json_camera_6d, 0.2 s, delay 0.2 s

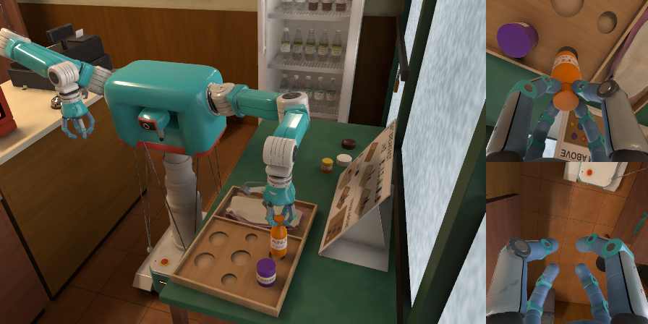R -561 -99 1302, 2 83 55, 62 42 -66, 32, tips 0 -22 123, 23 0 123, 0 23 123, -23 0 123. L 95 152 1005, 4 83 56, -76 -34 55, 21, tips 0 16 123, 18 0 123, 0 -19 123, -17 0 123. Base. Camera 841, -3 -83 -55
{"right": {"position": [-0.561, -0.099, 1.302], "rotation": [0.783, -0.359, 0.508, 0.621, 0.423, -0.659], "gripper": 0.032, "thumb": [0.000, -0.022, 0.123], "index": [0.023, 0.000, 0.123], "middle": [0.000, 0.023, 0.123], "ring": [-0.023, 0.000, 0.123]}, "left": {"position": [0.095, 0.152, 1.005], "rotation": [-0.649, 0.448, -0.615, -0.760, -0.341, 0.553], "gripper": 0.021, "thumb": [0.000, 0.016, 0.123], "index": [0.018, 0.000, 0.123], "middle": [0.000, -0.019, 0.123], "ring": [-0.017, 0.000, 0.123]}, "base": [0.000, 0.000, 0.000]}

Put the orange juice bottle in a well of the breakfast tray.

{"right": {"position": [-0.561, -0.099, 1.302], "rotation": [0.783, -0.359, 0.507, 0.621, 0.423, -0.659], "gripper": 0.032, "thumb": [0.000, -0.022, 0.123], "index": [0.023, 0.000, 0.124], "middle": [0.000, 0.023, 0.123], "ring": [-0.023, 0.000, 0.123]}, "left": {"position": [0.095, 0.153, 1.006], "rotation": [-0.649, 0.446, -0.616, -0.760, -0.341, 0.554], "gripper": 0.006, "thumb": [0.000, 0.000, 0.115], "index": [-0.006, -0.002, 0.109], "middle": [0.000, 0.008, 0.106], "ring": [0.006, -0.002, 0.109]}, "base": [0.000, 0.000, 0.000]}
